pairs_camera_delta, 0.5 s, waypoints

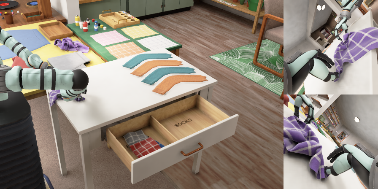R -342 3 1773, 11 53 84, 25 -83 49, 23, tips 13 22 105, 18 58 106, 3 57 105. L -503 -82 1897, 40 80 45, -90 26 34, 23, tips 13 -21 105, 17 -57 105, 3 -57 105. Base. Camera 1853, 2 -84 -55

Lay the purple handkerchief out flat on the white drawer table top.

R: position x=-24 y=+25 z=-31 rotation rx=-0.3 ry=-0.2 rz=+0.1 grip=+12 thumb thumb_x=+0 thumb_y=-11 thumb_z=+1 index index_x=+0 index_y=+0 index_z=+0 middle middle_x=+0 middle_y=+0 middle_z=+0 | L: position x=-8 y=+15 z=-19 rotation rx=-0.1 ry=+1.0 rz=+1.0 grip=+8 thumb thumb_x=+2 thumb_y=+7 thumb_z=+1 index index_x=+0 index_y=+0 index_z=+0 middle middle_x=+0 middle_y=+0 middle_z=+0 | base forward=+0 left=+0 turn_left=+0.0
